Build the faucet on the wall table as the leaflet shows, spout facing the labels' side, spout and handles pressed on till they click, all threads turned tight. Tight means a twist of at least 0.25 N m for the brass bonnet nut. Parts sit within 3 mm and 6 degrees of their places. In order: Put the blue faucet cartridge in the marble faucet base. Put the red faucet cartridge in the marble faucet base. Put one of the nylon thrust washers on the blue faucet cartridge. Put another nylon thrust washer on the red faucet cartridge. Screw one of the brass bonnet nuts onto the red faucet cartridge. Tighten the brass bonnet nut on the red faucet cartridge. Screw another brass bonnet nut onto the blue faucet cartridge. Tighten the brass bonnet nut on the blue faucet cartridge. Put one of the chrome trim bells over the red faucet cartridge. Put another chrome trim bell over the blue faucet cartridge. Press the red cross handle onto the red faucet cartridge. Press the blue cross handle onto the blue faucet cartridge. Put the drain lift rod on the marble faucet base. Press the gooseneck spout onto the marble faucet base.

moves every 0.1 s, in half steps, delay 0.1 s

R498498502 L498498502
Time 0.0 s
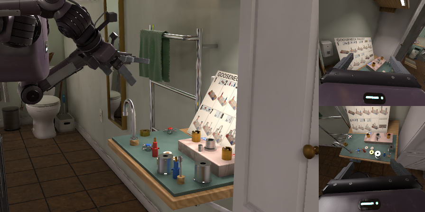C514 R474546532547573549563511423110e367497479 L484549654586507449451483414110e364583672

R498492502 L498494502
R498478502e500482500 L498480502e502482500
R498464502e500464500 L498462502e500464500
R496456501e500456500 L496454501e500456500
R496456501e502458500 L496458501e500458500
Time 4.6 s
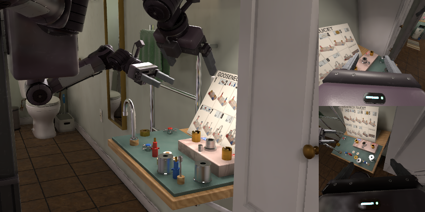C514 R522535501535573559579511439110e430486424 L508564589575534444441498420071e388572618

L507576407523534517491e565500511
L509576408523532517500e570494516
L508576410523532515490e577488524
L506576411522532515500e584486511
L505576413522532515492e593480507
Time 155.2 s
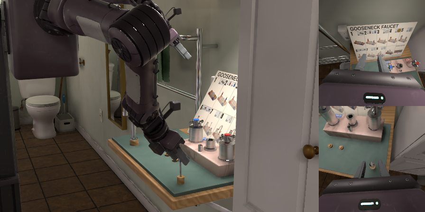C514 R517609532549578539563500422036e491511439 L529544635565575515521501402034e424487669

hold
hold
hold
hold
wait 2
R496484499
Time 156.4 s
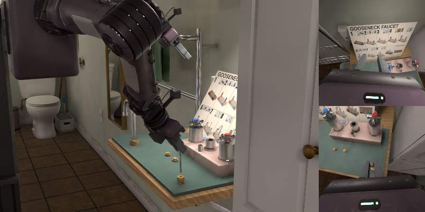C514 R518600533549578540563500422012e487507435 L529544635565575515521501402034e424487669

R536474583498498502500
R545476599498496502500
R546476603498496502500
R541474600498496502500
R536474593498496502500
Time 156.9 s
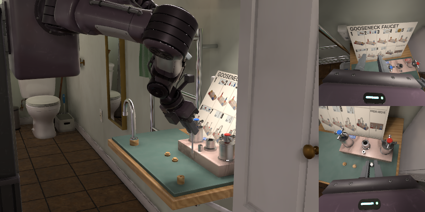C514 R531592561547579540566500425012e508511459 L530545636565575515521501402034e424487669

R532478582
R523490558500498500500
R512502531
R504504511
hold
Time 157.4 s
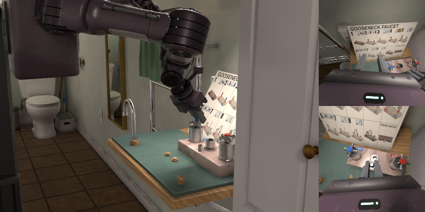C514 R536591575545579540567499426012e515512473 L529544636565575515521501402034e424487669

hold
hold
hold
hold
R500498498
R501498496
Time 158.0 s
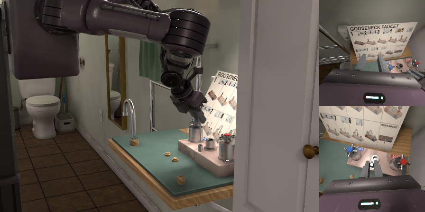C514 R537591575546579541567499426012e514512473 L529544636565575515521501402034e424487669

hold
hold
R498500500
hold
R498500500500500502500
R498504500
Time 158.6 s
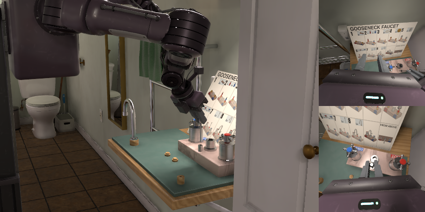C514 R537591574546579541567499426012e514512473 L529544636565575515521501402034e424487669

R498506502
R496508499
R498508500
R498508500
R498508500e503498507
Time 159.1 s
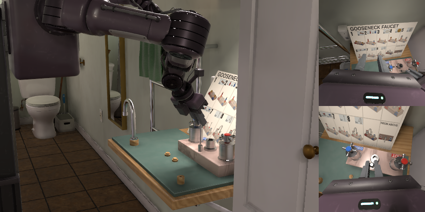C514 R537593575545580540567500426012e514513473 L529544636565575515521501402034e424487669

R498508498
R498506500
R496508497
R498508498
R498508500
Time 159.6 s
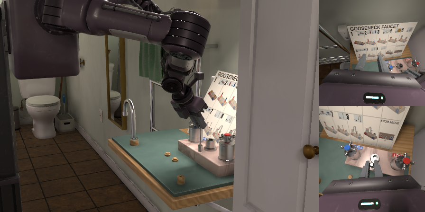C514 R537596575545580540567500426012e515513474 L529544636565575515521501402034e424487669

R498508500
R498508500
R498508500
R498508498
R498504498
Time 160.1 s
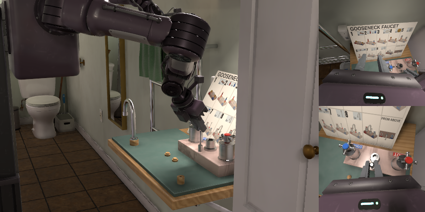C514 R537598575545580540567500426012e514515474 L529544636565575515521501402034e424487669

hold
hold
R498500498500500500512
hold
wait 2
R498498500
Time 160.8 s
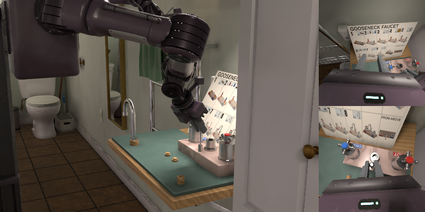C514 R537599575545580540567500426022e514515474 L529544636565575515521501402034e424487669

hold
hold
hold
hold
R498476498
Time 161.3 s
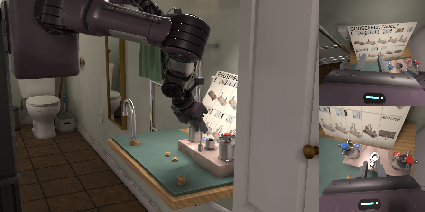C514 R537599575545580540567500426024e514515474 L529544636565575515521501402034e424487669

R496454499500498500500
R484444509500492500500
R467448522498482500503
R442480543498466502500
R416516562496450501506
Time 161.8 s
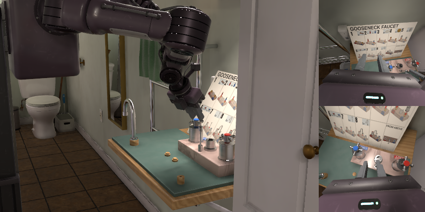C514 R532588578540580544574499433024e515511474 L529544636565575515521501402034e424487669

R404534570496442501500e512510553
R402536570496440499508
R404534568498442500500
R403534566498442502503
R403532564496442501500
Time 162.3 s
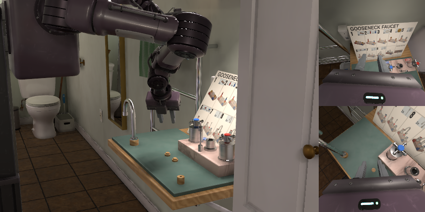C514 R506597598512582556598498482035e518514488 L529544636565575515521501402034e424487669

R404532562496442501500
R408532559498446502500
R418528553498452502503
R437520536498462500500
R459512522498474500500
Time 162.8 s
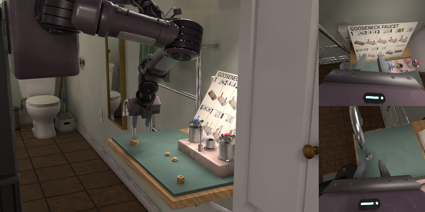C514 R480607615482584550593499536038e515519514 L529544636565575515521501402034e424487669

R480504508
hold
R499498496502500500500
hold
hold
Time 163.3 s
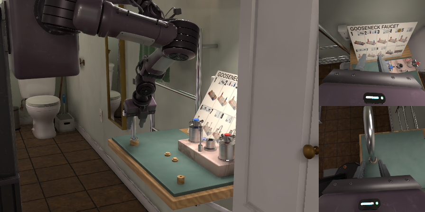C514 R478608616479584549591499540038e514519516 L529544636565575515521501402034e424487669

R496512507
R492526517498500502500
R490532520
R492532519
R491528514
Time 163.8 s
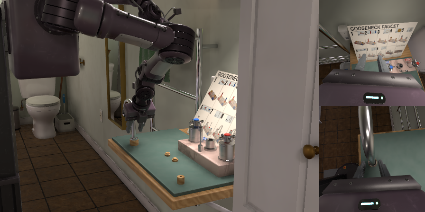C514 R476613621478585548591501541038e512522521 L529544636565575515521501402034e424487669

R494522511
R495512503
hold
hold
R500498498500500500461
hold
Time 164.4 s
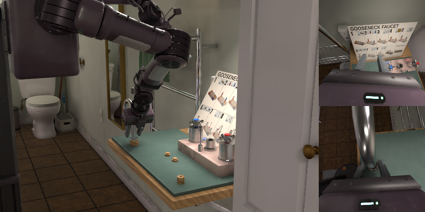C514 R475618623478585548591501541038e509525524 L529544636565575515521501402034e424487669

hold
hold
hold
hold
hold
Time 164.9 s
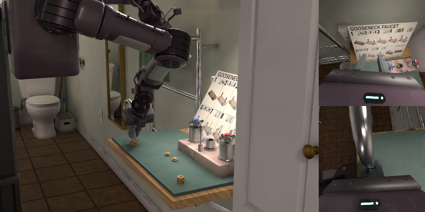C514 R476618623478585548591501540016e509525524 L529544636565575515521501402034e424487669

hold
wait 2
R496482497
R496464497
R497448495
R504448493502504500500
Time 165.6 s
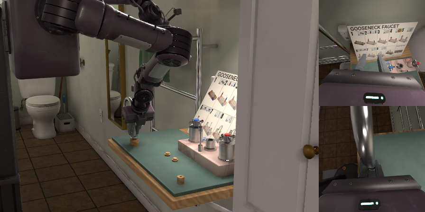C514 R476614623478585548591500541016e510523524 L529545636565575515521501402034e424487669

R531452480502522500500
R563456462502540500500
R584456448502550500500e525480428
R594456442502556498500e521476425
R596456440502560498500
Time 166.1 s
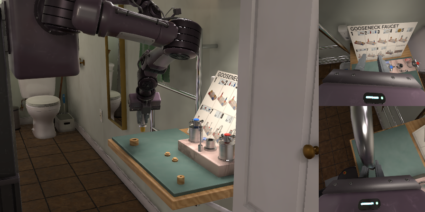C514 R488602616492584553599501515016e516517511 L529545636565575515521501402034e424487669

R594456438502560500500
R594456438500560498500
R596456438500560498500
R596456438502560498500
R597456436500560498500
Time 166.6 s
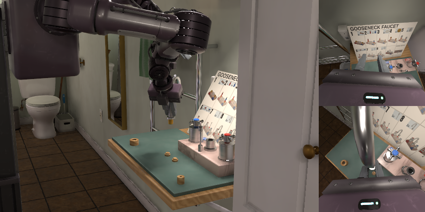C514 R515590599523584550591500458016e518512493 L529544636565575515521501402034e424487669

R595456434500560498500
R591460433500558498500
R579478441500552500500e501488496
R564504454500542500500e501496504
R538544473500526498500
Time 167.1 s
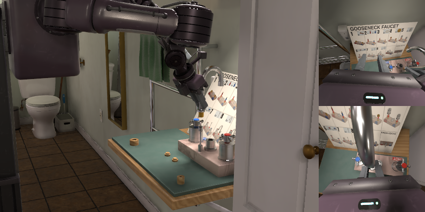C514 R540580581546583532555501417016e518508486 L529544636565575515521501402034e424487669

R515574487
R501570496500502498500
R496550497
R496524497
R496506499500500500500
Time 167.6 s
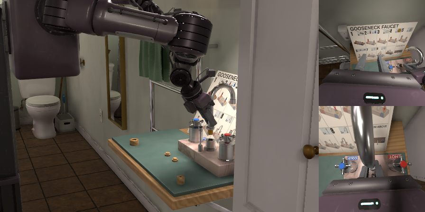C514 R546595578550583526545501410016e517514487 L529544636565575515521501402034e424487669

hold
hold
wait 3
R496496499
hold
hold
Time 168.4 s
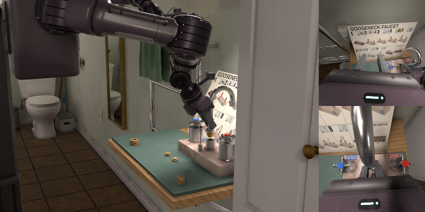C514 R546596578550583525545501410016e517515487 L529544636565575515521501402034e424487669

R498496498
hold
R500498500500502498500
R502502500500506498500
R502506500500508498500
R502506500
R498508498
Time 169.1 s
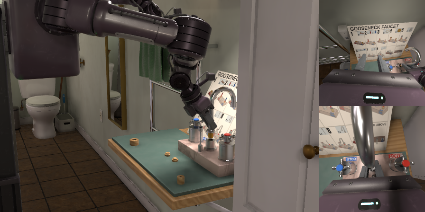C514 R547598578552582523541500409016e517516489 L529544636565575515521501402034e424487669

R496508497
R496508497
R498508498
R498508498
R498508500
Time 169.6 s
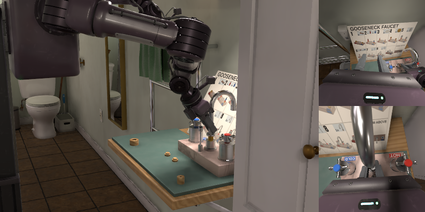C514 R547600578551583523541500409016e517517489 L529544636565575515521501402034e424487669

R498508500
R498508498
R498508498
R498508500
R498506500
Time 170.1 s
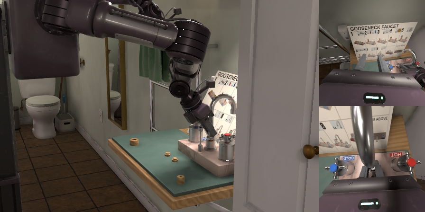C514 R547604578551583523541500409016e517518490 L529544636565575515521501402034e424487669

R498506498
R498512498
R498516498
R498520498
R498526498
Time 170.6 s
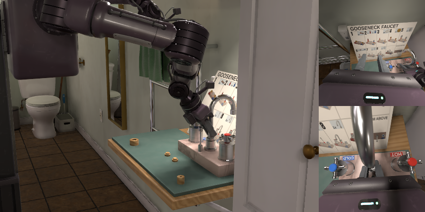C514 R546604578552582524541500409016e517519490 L529544635565575515521501402034e424487669

R498528498
R500500500500500500500
R498500498
hold
hold
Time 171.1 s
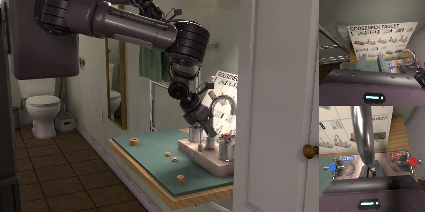C514 R547604578553582524540500409016e517519490 L530545636565575515521501402034e424487669

hold
hold
R498500500499500504516
R498500498497498504500
hold
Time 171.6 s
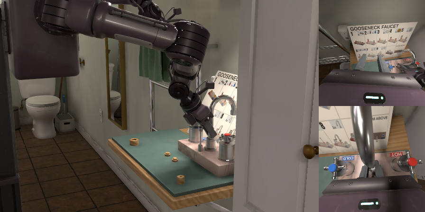C514 R547604578552582523541500409016e517519490 L529544636565575515521501402034e424487669

hold
hold
hold
hold
hold
